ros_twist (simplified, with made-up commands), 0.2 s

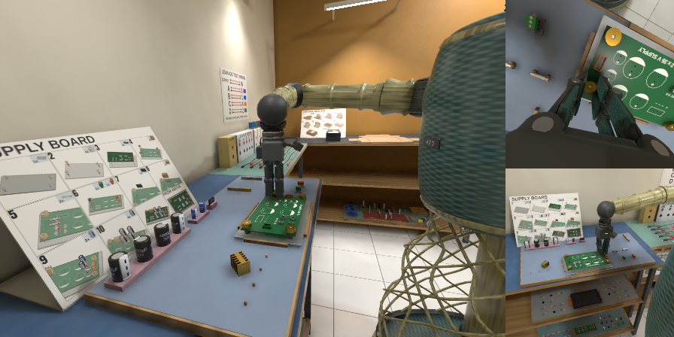R 614 -31 66, 0 0 -100, 15 99 0, 19. Base. Camera 626 648 300, 7 -97 -24, -100 -6 -5

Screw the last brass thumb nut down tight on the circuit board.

twist: {linear: {x: -0.001, y: 0.001, z: 0.000}, angular: {x: 0.00, y: 0.00, z: -1.91}}
gripper: {position: 0.009}
cmd_vel: {linear: {x: 0.000, y: 0.000}, angular: {z: 0.00}}
